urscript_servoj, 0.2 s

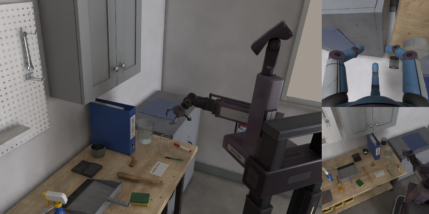R joints -38 4 43 -11 -55 -58, 566 362 134, 55 24 -80, -22 97 14, 55, tips 0 -39 147, 30 17 147, -30 17 147. Torso joints 751. Camera -1042 1122 1063, 83 -35 -43, -37 -93 5
servoj([-0.6713, 0.004, 0.043, -0.1895, -0.9521, -1.0181])
rq_move(155)
set_thumb([0.000, -0.039, 0.147])
set_index([0.030, 0.017, 0.147])
set_middle([-0.030, 0.017, 0.147])
set_torso([0.751])

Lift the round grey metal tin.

servoj([-0.8399, 0.002, 0.034, -0.3642, -0.8621, -0.8096])
rq_move(204)
set_thumb([0.000, -0.025, 0.143])
set_index([0.010, 0.005, 0.139])
set_middle([-0.010, 0.005, 0.139])
